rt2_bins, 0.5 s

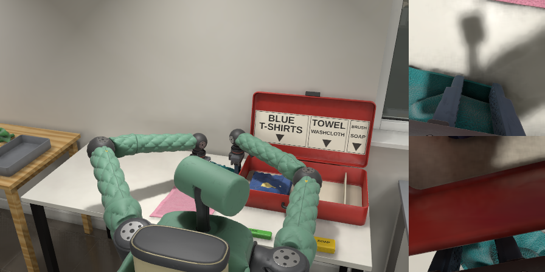R 956 123 20, 0 0 -100, -100 0 0, 32. L 858 300 20, 0 0 -100, 4 100 0, 32. Base. Camera -824 -317 1146, 85 29 -44, 32 -95 -3

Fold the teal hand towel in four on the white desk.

0 128 129 125 128 128 128 181 129 129 125 128 128 128 182 128 128 128
